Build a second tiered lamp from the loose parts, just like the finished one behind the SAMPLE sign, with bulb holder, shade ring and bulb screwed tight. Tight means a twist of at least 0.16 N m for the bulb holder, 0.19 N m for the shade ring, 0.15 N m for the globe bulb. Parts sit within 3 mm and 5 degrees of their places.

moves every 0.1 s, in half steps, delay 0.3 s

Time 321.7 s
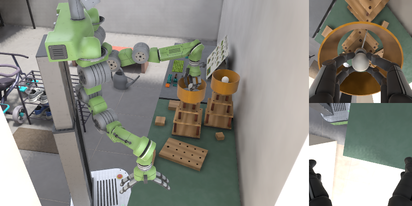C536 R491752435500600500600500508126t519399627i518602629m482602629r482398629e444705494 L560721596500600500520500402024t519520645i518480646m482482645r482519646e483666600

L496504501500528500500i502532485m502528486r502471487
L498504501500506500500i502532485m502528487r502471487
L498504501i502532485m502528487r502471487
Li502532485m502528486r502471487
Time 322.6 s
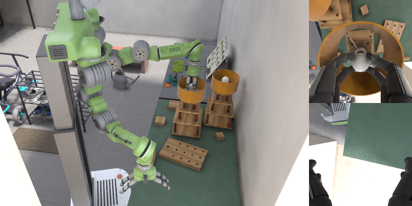C536 R491752435500600500600500508126t519399627i518602629m482602629r482398629e444705494 L559721596500600500468500405025t519521646i518479646m482481646r482519646e483664600

Lt500502500i500499500m500498500r500502500
L496496501500492500500t499506500i500494500m500493500r500507500
L496496501500458500500t499508500i500493499m500491500r500509500
L498496501500420500500t499505500i500494499m500492500
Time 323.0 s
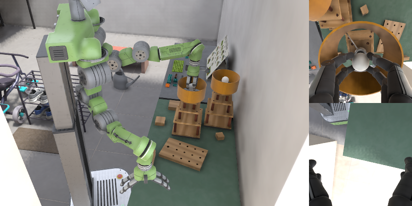C536 R491752435500600500600500508126t519399627i518602629m482602629r482398629e444705494 L560721596500600500468500405030t519523646i518477647m482479646r482521646e483665600

L497500503500398500500i500497500m500496500
L497500503500392500500t500500501r500501501
L497500503500392500500
L498498501500394500500
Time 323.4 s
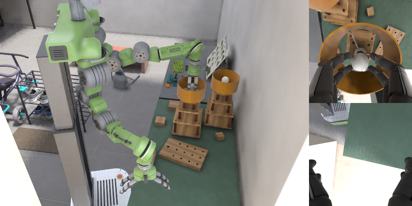C536 R491752435500600500600500508126t519399627i518602629m482602629r482398629e444705494 L560720596500600500506500400043t518530646i518470646m482470646r482530646e483668600

L498498501502394499500
L496498501500394500500
L496500501500392500500
L497500503500394500500
